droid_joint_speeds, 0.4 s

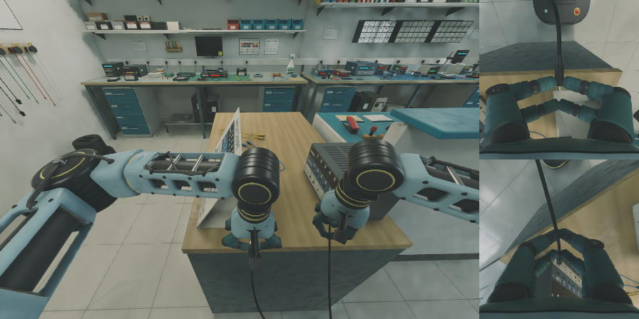R joints 100 66 -87 133 94 -96 7, 372 -221 970, 10 -5 -99, 51 86 0, 0, tips 18 -3 132, 19 7 132, -19 9 131, -19 -9 131. L joints 93 15 -82 114 94 -98 9, 333 -20 969, 5 0 -100, 0 100 0, 5, tips 19 11 108, 19 -11 108, -19 -6 107, -19 6 107. Torso joints 642. Base. Camera 140 0 1357, 80 2 -60, 2 -100 0

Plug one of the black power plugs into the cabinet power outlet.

[-0.10, -0.25, -0.12, -0.23, -0.29, 0.01, 0.57, 1.00, 0.000, 0.000, 0.000, 0.000, 0.000, 0.000, 0.000, 0.000, 0.000, 0.000, 0.000, 0.000, 0.00, 0.00, 0.00, 0.00, 0.00, 0.00, 0.00, 1.00, 0.000, 0.000, 0.000, 0.000, 0.000, 0.000, 0.000, 0.000, 0.000, 0.000, 0.000, 0.000, 0.000, 0.000, 0.000, 0.000]
